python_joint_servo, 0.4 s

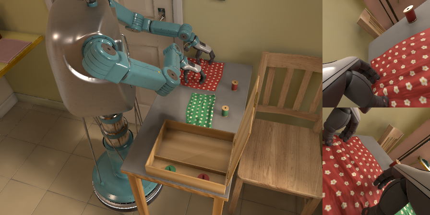R joints 52 -7 -85 68 9 -86 95, 460 75 24, 0 0 -100, 96 -26 0, 58, tips 15 10 124, 21 83 126, 4 83 125. L joints 38 31 -45 77 30 -50 23, 567 227 15, 1 0 -100, -98 19 -1, 44, tips 16 -18 124, 21 -77 126, 4 -77 125. Torso joints 367. Base. Camera 132 -1025 993, 9 70 -71, 98 -20 -7
right.servo_j([0.906, -0.130, -1.476, 1.193, 0.160, -1.506, 1.651])
right.gripper.move(0.058)
right.move_thumb(0.015, 0.010, 0.124)
right.move_index(0.021, 0.083, 0.126)
right.move_middle(0.004, 0.083, 0.125)
left.servo_j([0.661, 0.535, -0.782, 1.345, 0.523, -0.876, 0.400])
left.gripper.move(0.044)
left.move_thumb(0.016, -0.018, 0.124)
left.move_index(0.021, -0.077, 0.126)
left.move_middle(0.004, -0.077, 0.125)
torso.move(0.367)
base.move(0.000, 0.000, 0.000)

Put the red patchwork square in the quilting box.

right.servo_j([0.927, -0.150, -1.525, 1.126, 0.199, -1.469, 1.702])
right.move_thumb(0.015, 0.011, 0.124)
left.servo_j([0.661, 0.534, -0.784, 1.341, 0.527, -0.880, 0.397])
left.gripper.move(0.042)
left.move_thumb(0.015, -0.018, 0.124)
left.move_index(0.021, -0.075, 0.126)
left.move_middle(0.004, -0.076, 0.125)
